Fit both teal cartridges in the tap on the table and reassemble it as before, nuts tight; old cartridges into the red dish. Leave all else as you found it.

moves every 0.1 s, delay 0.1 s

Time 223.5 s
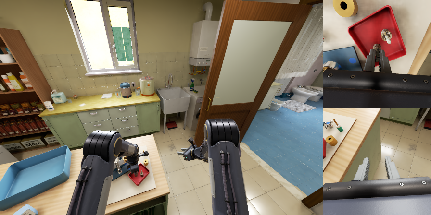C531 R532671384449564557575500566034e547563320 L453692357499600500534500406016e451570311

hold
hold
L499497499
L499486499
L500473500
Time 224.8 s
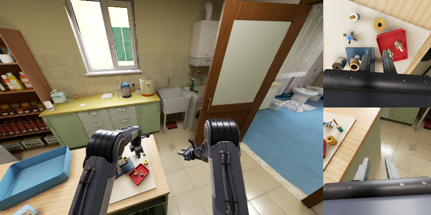C531 R532671384449564557575500566034e547563319 L457673377499600499554500416023e455569310

L509508548501484500500
L508509542501486499500
L505515527501491499500
L502519512
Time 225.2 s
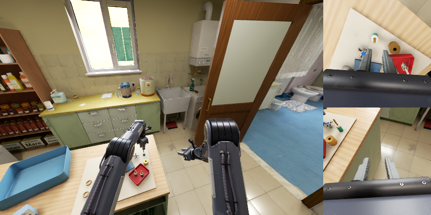C531 R532671384449564557575500566034e547563319 L461677396500600499571499429023e458589321

L500512503
hold
hold
hold
L500501499
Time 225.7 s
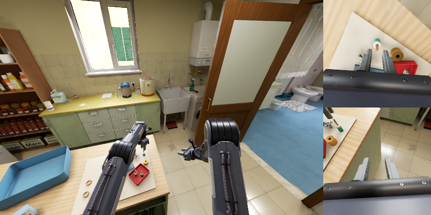C531 R532671384449564557575500566034e548563319 L461681398500600500571500430023e457596324

L500505498
L499510498
L499515498
L499517499
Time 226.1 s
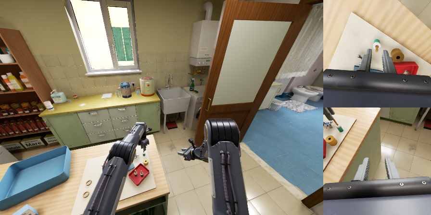C531 R532671384449564557575500566034e547563319 L461684398500600500571500430023e458597324

L499516499
L500513499
L500509499
hold
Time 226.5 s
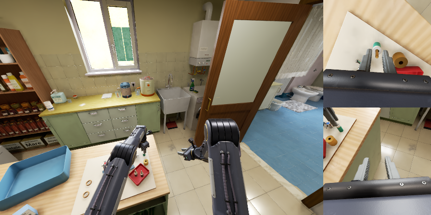C531 R532671384449564557575500566034e548563319 L461691398500600500571500430023e458602325

L499500499
L499499499500500500477
hold
hold
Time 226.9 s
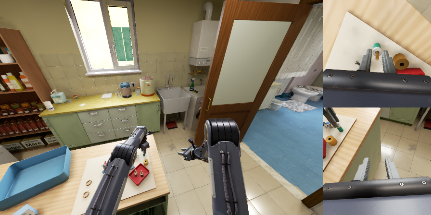C531 R532671384449564557575500566034e548563319 L461692398500600500571500430023e457603325

hold
hold
hold
L500497498
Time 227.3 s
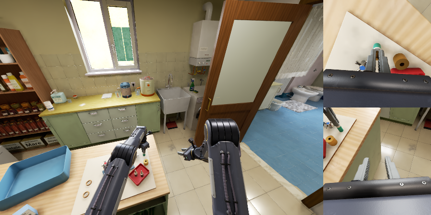C531 R532671384449564557575500566034e548563319 L461692398500600500571500430005e457603325

L498489497
L494479495
L482473488500501500500
L471473481500503500500
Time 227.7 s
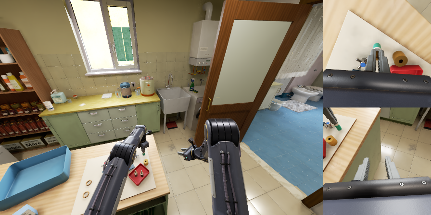C531 R532671384449564557575500566034e547563319 L460688397500600500571500430005e457598324

L465473478500503500500
L464473477500503500500
L465474477500503500500
L465474477500503501500
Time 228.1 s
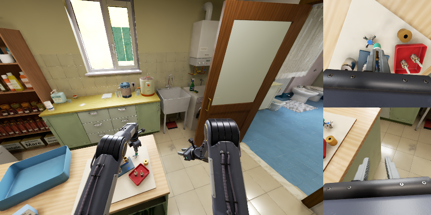C531 R532671384449564557575500566034e548563319 L446677389500600500568500427005e451582318

L464476478500504501500
L467480479499503500500
L478495485499502500500
L491510493
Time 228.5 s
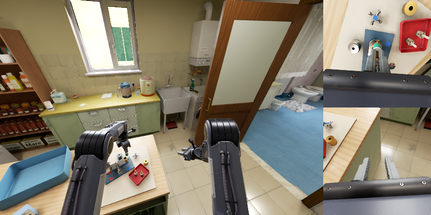C531 R532671384449564557575500566034e548563319 L431667380500600500565500424005e443570311

L498511498
hold
L500499499
hold
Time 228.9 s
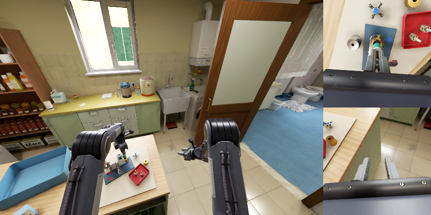C531 R532671384449564557575500566034e548563319 L429670378500600500564500423005e442570312

hold
L500502500
L500505500
L500508499
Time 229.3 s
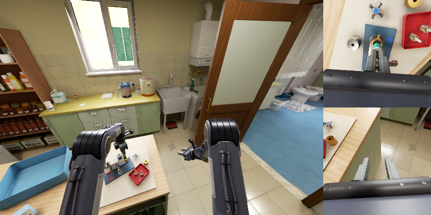C531 R532671384449564557575500566034e548563319 L429671378500600500564500423005e442571312

L500509499
L500508499
L500507499
L500504499
